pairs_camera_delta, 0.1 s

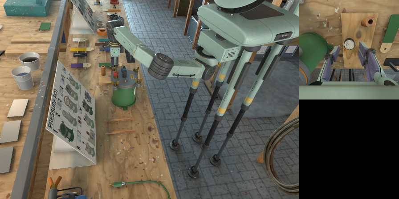R -205 -195 1321, -9 73 67, -19 -68 71, 55. Base. Camera 879, 10 -73 -67

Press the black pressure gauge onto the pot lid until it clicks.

position x=-1 y=+7 z=+7 rotation rx=+0.1 ry=-0.4 rz=-0.3 | base forward=+0 left=+0 turn_left=+0.0
